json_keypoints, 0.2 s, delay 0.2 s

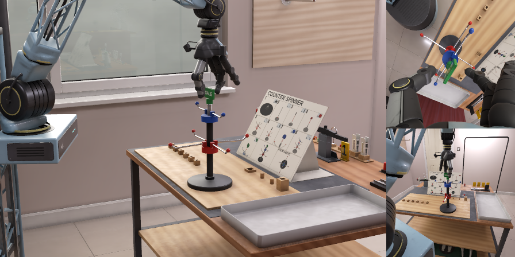R 644 151 349, 0 0 -100, 62 79 0, 69, tips 0 -47 176, 30 122 160, 0 45 178, -30 125 157. Base. Camera 564 -1870 702, 1 97 -24, 100 -1 -1
{"arm": {"points": [644.3, 151.1, 468.7, 617.0, 115.8, 348.8, 671.6, 185.4, 348.6], "thumb": [0.0, -47.1, 175.7], "index": [30.3, 121.6, 159.8], "middle": [0.0, 44.7, 177.8], "ring": [-30.3, 124.7, 157.1]}, "base": [0.0, 0.0, 0.000]}

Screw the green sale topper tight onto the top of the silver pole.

{"arm": {"points": [644.6, 149.7, 468.3, 644.5, 105.7, 348.2, 643.8, 194.3, 348.5], "thumb": [0.0, -46.7, 175.7], "index": [30.3, 125.7, 155.7], "middle": [0.0, 45.1, 177.9], "ring": [-30.3, 124.7, 157.3]}}
